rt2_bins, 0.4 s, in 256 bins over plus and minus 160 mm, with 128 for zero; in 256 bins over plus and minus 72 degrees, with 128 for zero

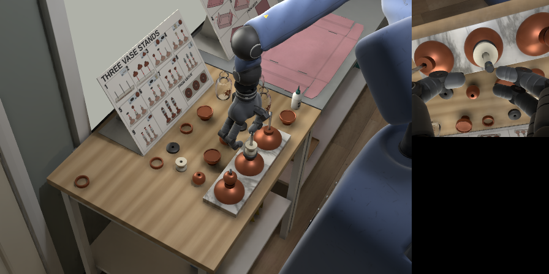R 608 -198 115, -3 0 -100, -1 100 0, 43, tips 0 -34 159, 15 32 160, -15 31 159. Base. Camera -178 660 1399, 50 -45 -74, -66 -75 1

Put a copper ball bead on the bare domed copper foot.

0 187 118 93 128 127 99 177 128 128 128 128 128 128 128 128 128 128 128 128
